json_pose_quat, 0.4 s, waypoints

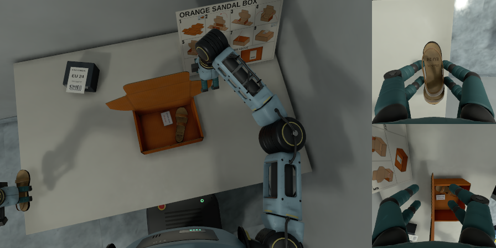R 595 -151 265, 0 0 -100, -99 -11 0, 56, tips 19 -36 131, 19 36 132, -19 37 131, -19 -36 131. L 283 580 95, 0 1 -100, -5 100 1, 29, tips 19 21 130, 19 -25 131, -19 -26 131, -19 26 130. Base. Camera 251 -38 1118, 22 -3 -98, -13 -99 0
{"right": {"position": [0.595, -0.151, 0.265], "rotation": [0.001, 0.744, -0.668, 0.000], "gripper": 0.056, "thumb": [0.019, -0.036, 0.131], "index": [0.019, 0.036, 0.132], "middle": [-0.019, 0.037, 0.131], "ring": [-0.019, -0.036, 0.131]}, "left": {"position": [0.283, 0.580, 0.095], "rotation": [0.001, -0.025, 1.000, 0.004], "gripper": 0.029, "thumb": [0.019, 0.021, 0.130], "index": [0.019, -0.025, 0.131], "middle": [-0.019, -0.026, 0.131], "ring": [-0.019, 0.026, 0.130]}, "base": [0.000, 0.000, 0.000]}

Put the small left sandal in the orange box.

{"right": {"position": [0.595, -0.150, 0.265], "index": [0.019, 0.036, 0.131], "middle": [-0.019, 0.036, 0.131]}, "left": {"position": [0.326, 0.447, 0.124], "rotation": [0.002, -0.077, 0.997, -0.002], "gripper": 0.014, "thumb": [0.019, 0.012, 0.127], "index": [0.019, -0.010, 0.127], "middle": [-0.019, -0.011, 0.126], "ring": [-0.019, 0.011, 0.126]}}
